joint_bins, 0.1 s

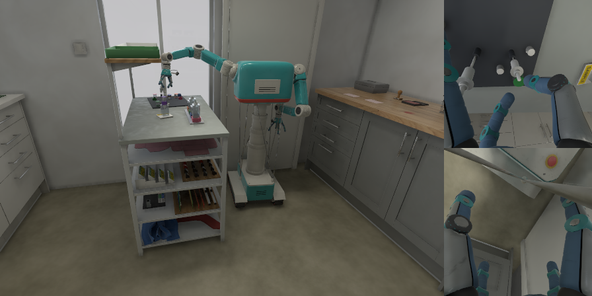R joints -34 7 -26 122 -6 -87 28, 131 -214 579, -1 0 -100, 98 -21 -1, 126, tips 0 -73 123, 72 0 123, 0 72 123, -72 0 123. L joints 104 61 103 92 63 69 119, 49 748 994, -23 10 -97, -40 -92 0, 22, tips 0 19 123, 95 0 109, 0 -16 122, -95 0 109. Torso joints 389. Base. Camera -1876 575 1356, 90 -13 -42, -13 -99 2

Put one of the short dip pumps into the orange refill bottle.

128 128 128 128 128 128 128 255 128 128 128 128 128 128 128 128 128 128 128 128 128 128 128 128 128 128 128 50 128 128 128 128 128 128 128 128 128 128 128 128 128 128 128 128
